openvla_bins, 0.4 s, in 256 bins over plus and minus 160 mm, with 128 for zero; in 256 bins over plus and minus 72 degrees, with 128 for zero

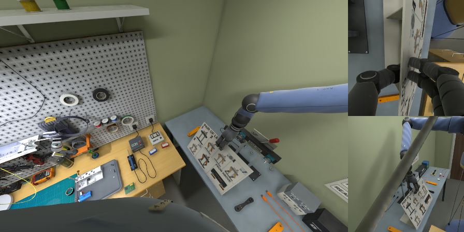R 327 199 787, -13 73 67, -86 26 -44, 0, tips 0 -7 175, 15 13 177, -15 13 177. Base. Camera 958, -1 -69 -73

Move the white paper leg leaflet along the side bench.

107 128 111 128 128 128 0 128 128 128 128 128 128 128 128 128 128 128 128
